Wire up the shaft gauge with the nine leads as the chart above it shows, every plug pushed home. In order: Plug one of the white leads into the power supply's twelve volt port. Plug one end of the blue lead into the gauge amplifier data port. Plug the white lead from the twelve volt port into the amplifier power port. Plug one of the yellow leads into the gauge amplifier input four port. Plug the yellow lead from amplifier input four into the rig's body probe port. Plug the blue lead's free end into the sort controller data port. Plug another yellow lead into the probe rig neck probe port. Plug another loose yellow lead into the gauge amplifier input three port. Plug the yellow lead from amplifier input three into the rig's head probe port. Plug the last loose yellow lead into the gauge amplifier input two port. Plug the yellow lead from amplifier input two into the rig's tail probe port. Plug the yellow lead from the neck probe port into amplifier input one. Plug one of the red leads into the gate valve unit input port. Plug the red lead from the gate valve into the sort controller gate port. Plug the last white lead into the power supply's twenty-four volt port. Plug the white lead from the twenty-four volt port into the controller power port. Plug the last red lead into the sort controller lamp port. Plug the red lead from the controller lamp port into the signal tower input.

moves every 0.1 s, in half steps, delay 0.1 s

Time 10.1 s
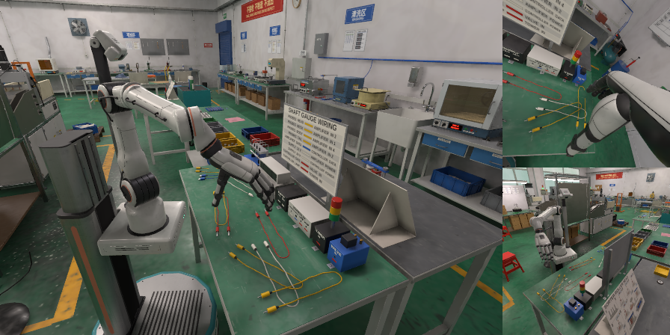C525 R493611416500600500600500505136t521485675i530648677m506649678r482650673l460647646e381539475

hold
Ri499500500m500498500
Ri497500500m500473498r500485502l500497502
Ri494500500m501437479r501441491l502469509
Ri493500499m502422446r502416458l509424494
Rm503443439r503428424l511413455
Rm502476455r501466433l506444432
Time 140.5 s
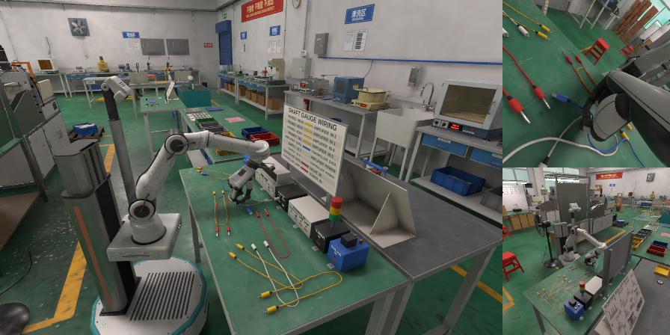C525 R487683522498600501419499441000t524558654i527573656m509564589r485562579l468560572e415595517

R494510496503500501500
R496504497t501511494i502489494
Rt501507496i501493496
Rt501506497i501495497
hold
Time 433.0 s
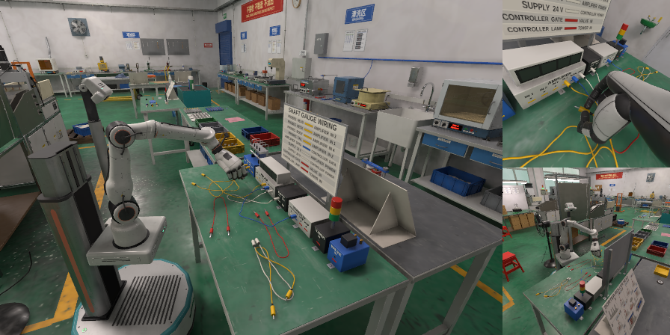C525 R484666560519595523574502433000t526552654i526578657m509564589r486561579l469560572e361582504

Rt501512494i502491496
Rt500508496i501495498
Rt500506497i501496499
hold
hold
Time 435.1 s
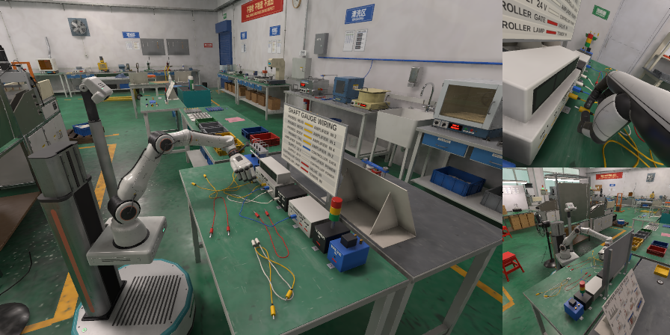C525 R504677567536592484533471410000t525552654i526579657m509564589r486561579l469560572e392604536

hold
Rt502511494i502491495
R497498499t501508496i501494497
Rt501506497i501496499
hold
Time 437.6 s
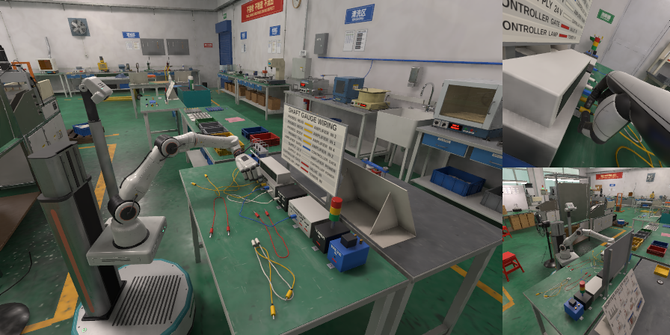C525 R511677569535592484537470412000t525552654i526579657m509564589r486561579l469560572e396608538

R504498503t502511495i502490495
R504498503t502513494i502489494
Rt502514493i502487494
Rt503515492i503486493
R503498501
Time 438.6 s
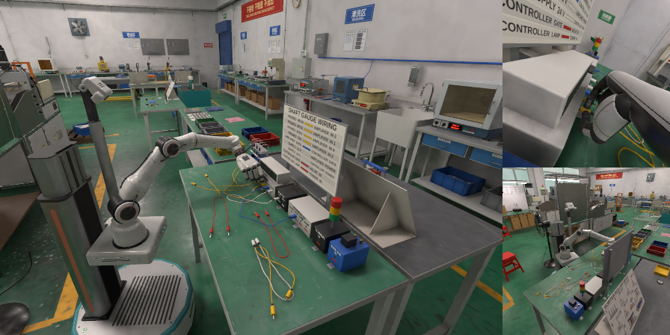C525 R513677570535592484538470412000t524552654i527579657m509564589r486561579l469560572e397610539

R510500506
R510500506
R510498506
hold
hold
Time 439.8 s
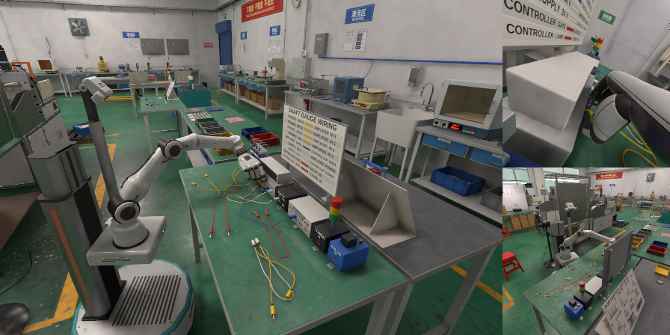C525 R515678571535592484538470412000t525552654i526579657m509564589r486561579l469560572e399612541

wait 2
R500498500t504516492i503485492
R496498497500500500500t503512494i502489494
R496498496t501504498i501496498
Rt499500500i500501500l500500501
Rt499499500i500502500l500500501
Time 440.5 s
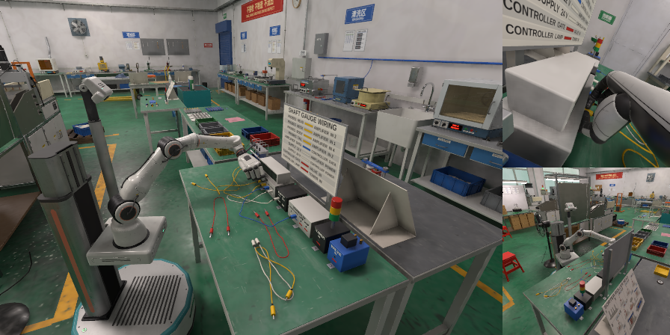C525 R515677571536592484538470412000t526552654i526579657m509564589r486561579l469560572e399611540

R497498499t499498499i499502500l501500500
Rt500497500i500502500l501500500
Rt500494500i499507500m500499503r500499502l501499501
Ri499509499m500499508l501496504
Ri499506499m500499508r500497508l500498504
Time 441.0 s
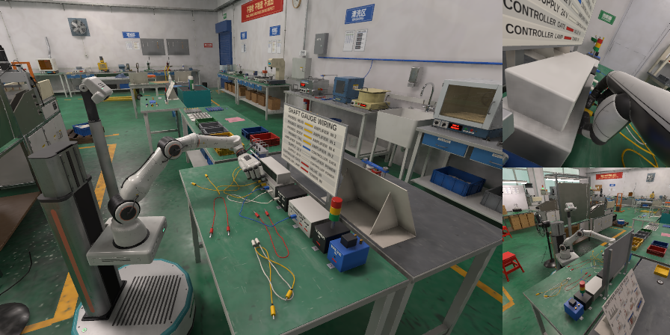C525 R515677571535592484538470412006t525547654i525585657m509564590r486561580l469559573e399611540

Rm499500509r500498505l501498507
R496494497m499500508r500498509
R485478496500498500500i500499500m500500503r500499507
R471460496500494500500m500500503r500499506l500500502
R463450489503480501500m500500503l500500502
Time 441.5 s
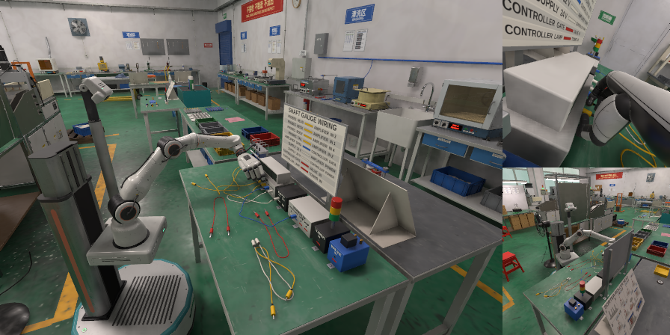C525 R513675571536592484539470413010t525545654i525589656m509563601r486557591l469556581e396608538

R463454480506466504500m500499504r500500502l500500502
R458464470509460504500l501500502
R451478464509458504500
R446490460507456505500l501499501
R445494458505456506500l501499501
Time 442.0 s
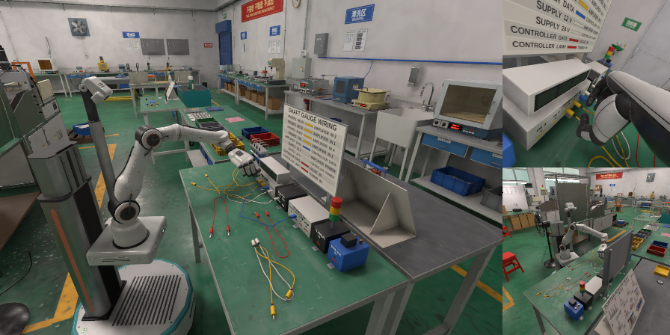C525 R502666566535593501566476429009t525545654i525589656m509562605r486557594l470556583e375588517

R442496455506454508500
R441496458506452508500l500500501
R444496459506454508500
R446496460506456508500
R452496462504458509500
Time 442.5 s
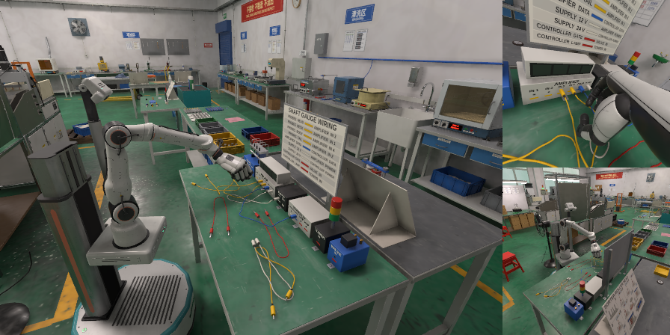C525 R486667556524595520592484464009t525545654i525589656m509562605r486557594l470555585e352581497

R461496468502466508500
R470496475501472506500
R470498477503474505500
R470498477503474505500
R473498478501474506500
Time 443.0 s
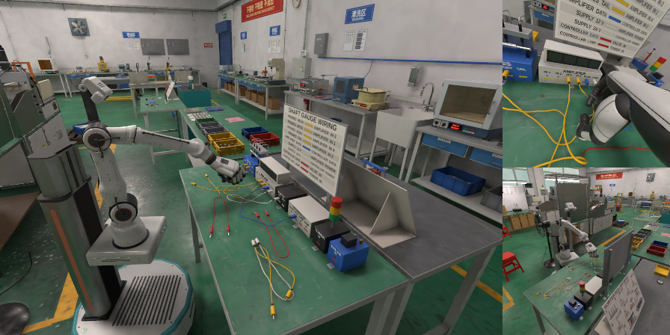C525 R475666549512595527599490493009t525545654i525589656m509562605r486557594l470556585e341582492

R473498478499474507500
R471498479501474506500
R469500478501472506500
R465500475499468507500
R462500474499466507500
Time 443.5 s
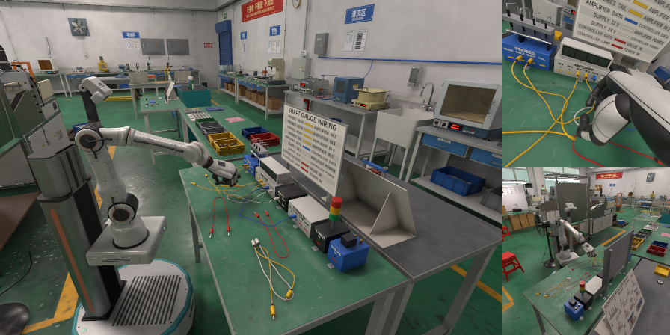C525 R466666544500596528598495518009t525545654i525589656m509562605r486557594l470556585e336582493

R463504476500466509500
R467508479500470509500
R477512485499476507500
R486514489498484505500
R493510495500492504500
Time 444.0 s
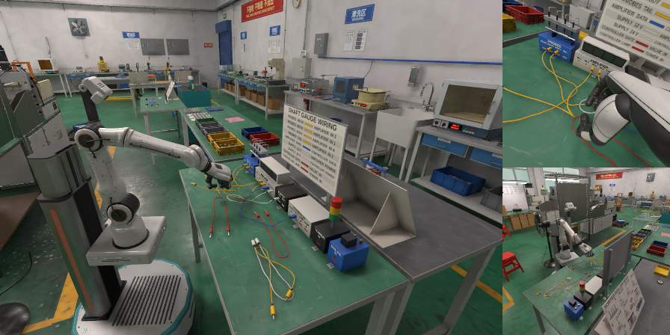C525 R458668539489596526591499542009t525545654i525589656m509562605r486557594l470556585e337582494

R496504497
hold
hold
B500501500
B498507500
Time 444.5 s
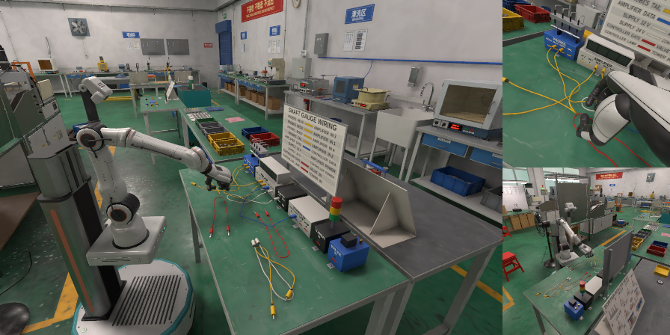C525 R457669538486596526589500546009t525545654i525589656m509562605r486557594l470556585e338582495

B494518500
B489530500
B485541500
B483549499
B481556499
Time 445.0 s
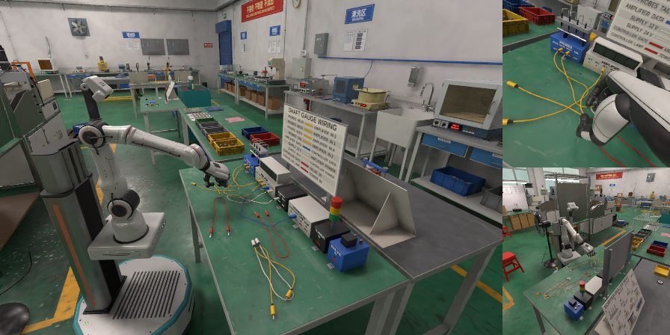C525 R452669549486595526589501546009t525545654i525589656m509562605r486557594l470556585e334582506

B479559500
B478561500
B480558499
B481555499
B483548500
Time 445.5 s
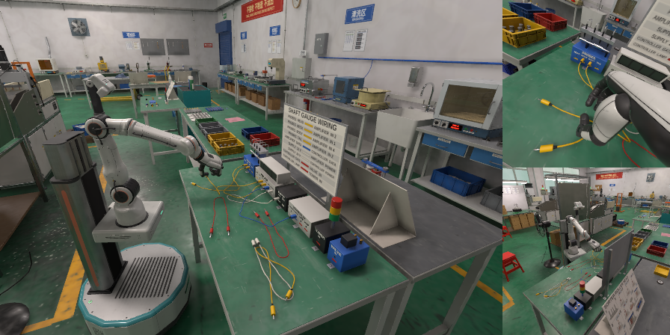C525 R438669583486596526589501545009t525545654i525589656m509562605r486557594l470556585e319582543

B486539500
B490529500
B494518500
hold
hold
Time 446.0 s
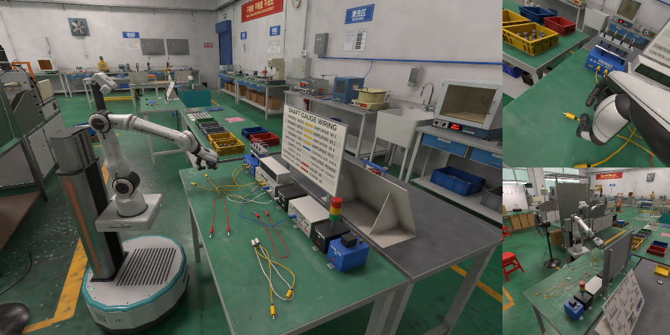C525 R432669600486596526589501545009t525545654i525589656m509562605r486557594l470556585e313582557

hold
hold
R496508506
R492520511
R488532517500502500500
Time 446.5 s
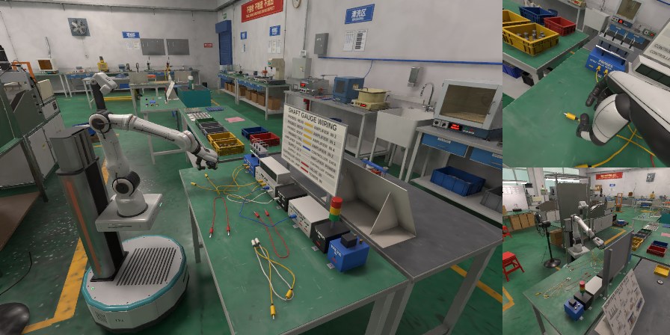C525 R431671600486596526589501545009t525545654i525589656m509562605r486557594l470556585e314582556

R486538521
R488542520
R490542516
R494538510
R497530504
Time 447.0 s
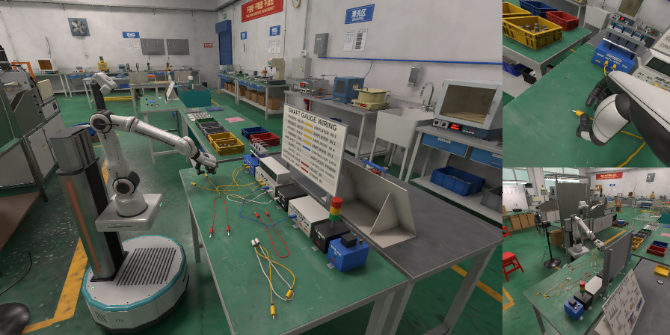C525 R429682605486596526589501545009t525545654i525589656m509562605r486557594l470556585e316582556

R498524501
R499516498
R499510498
R499506498
hold
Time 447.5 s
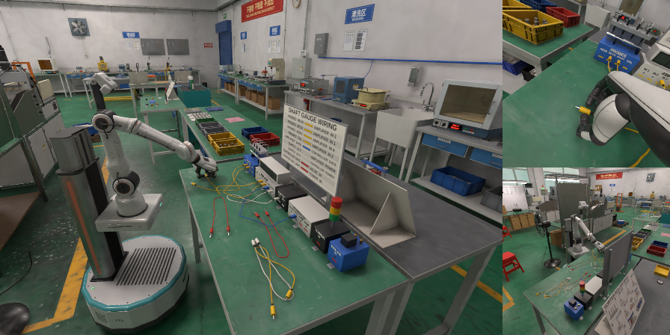C525 R428687605486596526590501544009t525545654i525589656m509562605r486557594l470556585e317582556

Rt499500500
Rt499502500i500498500
Rt499504500i500495500
hold
Rt500503500i500496500
Rt500502500i500496500
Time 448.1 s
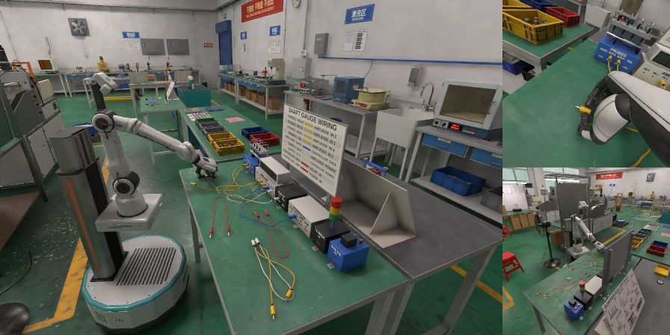C525 R428687605486596526590501544004t524548654i525585656m509562605r486557594l470556585e317582556

Rt500502501i500496501
Rt500503501i500496501
Rt500499500i500501500
Rt501503498i501496497m500500499r500500498l501500499
Rt501507496i502492495m500500496r500500496l501500496
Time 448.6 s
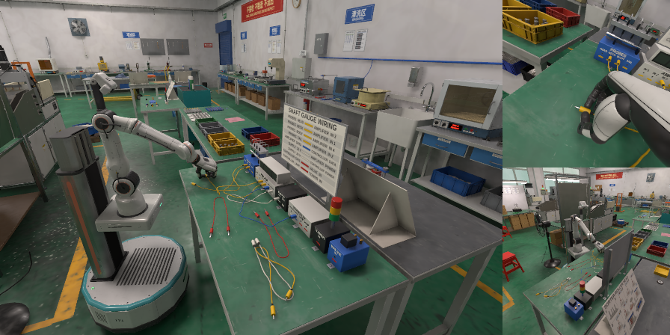C525 R428687605487596526590501544001t524550654i526582657m509562605r486557594l470556585e317582556

Rt501511495i502488494m500499495r500500496
Rm500500495r500500496l501501496
Rt501508497i501493497m500500495r500500496l501501496
Rt501504499i501497499m500500496r500500496
Rm500500496r500501496l500501497
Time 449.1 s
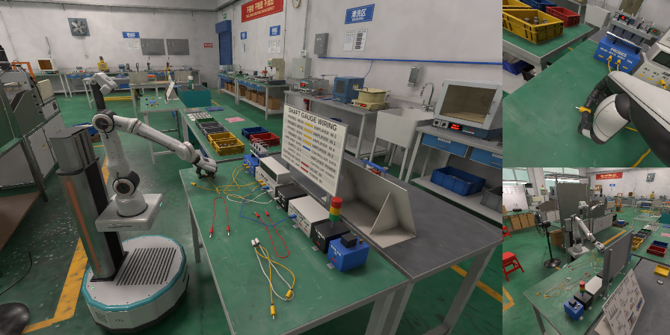C525 R428687605486596526590501544000t524551653i526579655m509562598r486557588l470557579e317582556

Rm500500496r500501496l500501497
Rm500500496r500501496l500501497
R500496500m500500496r499501496l500501497
R500474500500502500500
R503450501501506497500t500505498i500495498m500501497r499502498l500501498
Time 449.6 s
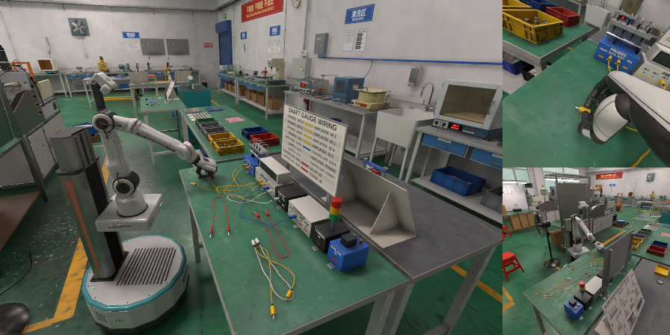C525 R428687605486596526590501544000t525551654i527580656m509561592r486558582l470558574e317582556

R507438505502520495500t501506498m500502498r500502498
R513440509502532495500t501507497i501493497l500501499
R516442510504536494500t502509496i502491496r500502499
R516452510503532492500t502510496i502490495
R515458513501528493500t502511495i502489495
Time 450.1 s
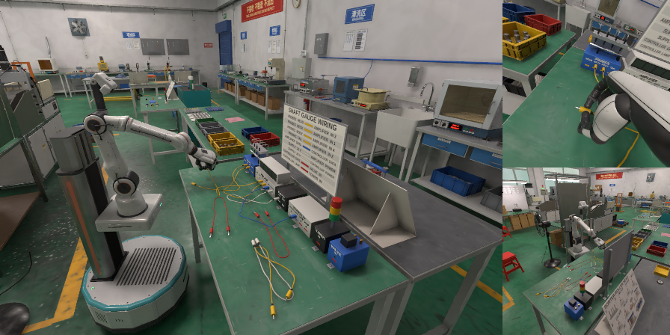C525 R432671607498595530598496521000t525551654i526579656m509563589r486561580l469560572e305584552

R515462513501528493500t502512495i502489494
R517464512501528493500
R518466513499526494500t502513495i502488494
R521468516499526494500
R524470517499528494500
